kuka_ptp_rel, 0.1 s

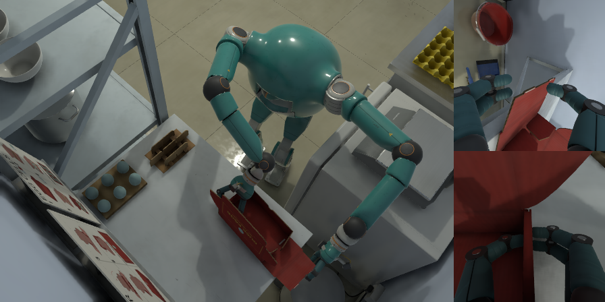R joints 143 17 -109 74 -111 76 20, 657 77 26, 74 -23 -63, -27 -96 2, 4, tips 0 -12 129, 12 10 130, -12 9 130. L joints 122 96 -109 87 -66 19 0, 689 443 4, 74 -20 -64, 65 -1 76, 51, tips 0 35 132, 12 -33 134, -12 -34 133. Torso joints 330. Base. Camera 1053 287 1376, -40 -21 -89, -53 84 4

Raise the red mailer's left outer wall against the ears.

R: PTP_REL {A1 0.19, A2 1.06, A3 -0.15, A4 1.86, A5 -0.95, A6 -1.19, A7 -0.18}
R: GRIP(0.0)
L: PTP_REL {A1 4.56, A2 1.99, A3 -4.60, A4 3.99, A5 -11.20, A6 0.15, A7 12.02}
L: GRIP(51.5)
